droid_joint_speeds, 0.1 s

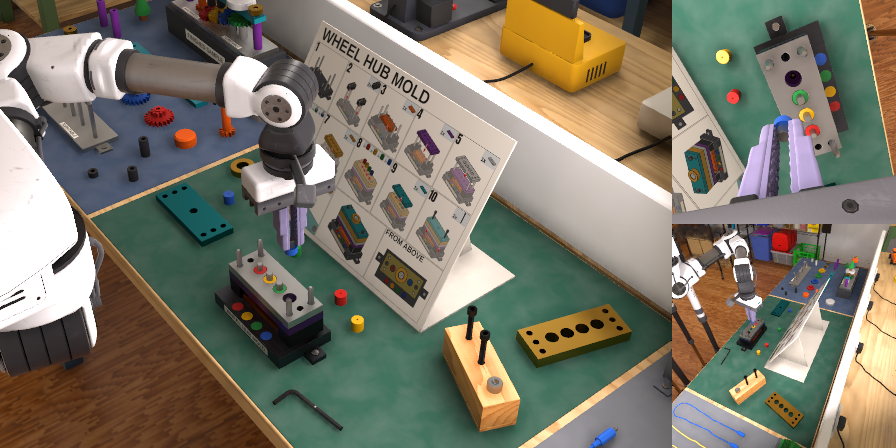R joints -75 103 79 128 73 91 44, 600 60 1032, 0 1 -100, -99 14 0, 10. Torso joints 673. Base. Camera 56 -748 1861, 47 61 -64, 79 -61 0

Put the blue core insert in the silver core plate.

[0.05, -0.09, 0.27, 0.26, 0.19, -0.24, -0.58, 1.00, 0.000, 0.000, 0.000, 0.00]
